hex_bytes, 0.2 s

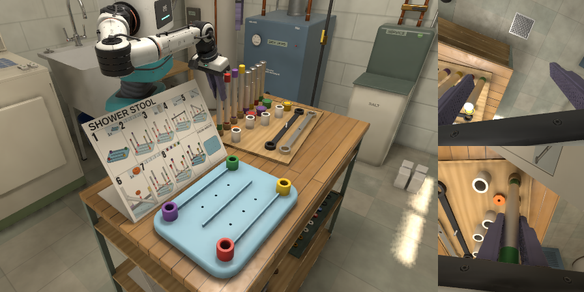R 2 437 1008, 22 94 25, -75 0 66, 24. L 99 278 1509, 0 100 0, 15 0 99, 128. Base. Camera 618, 0 55 83, 100 0 0

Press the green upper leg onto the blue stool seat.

7C17D56F6800800800FFF800800800800800800000800800800
